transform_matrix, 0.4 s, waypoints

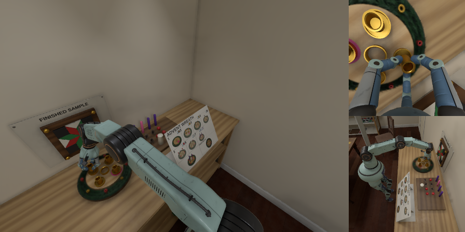R 680 179 90, 1 30 -95, 87 46 16, 23, tips 0 -19 146, 16 9 146, -18 10 147. Base. Camera 30 148 782, 56 -57 -60, -71 -70 0
matrix: -0.484 0.875 0.012 0.680 0.835 0.458 0.305 0.179 0.261 0.157 -0.952 0.090; gripper: 0.023; thumb: 0.000 -0.019 0.146; index: 0.016 0.009 0.146; middle: -0.018 0.010 0.147
base: 0.000 0.000 0.000

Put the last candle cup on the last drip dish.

matrix: -0.483 0.875 0.013 0.679 0.836 0.457 0.305 0.178 0.261 0.158 -0.952 0.088; gripper: 0.008; thumb: -0.001 -0.002 0.137; index: 0.000 0.001 0.138; middle: 0.004 -0.006 0.132
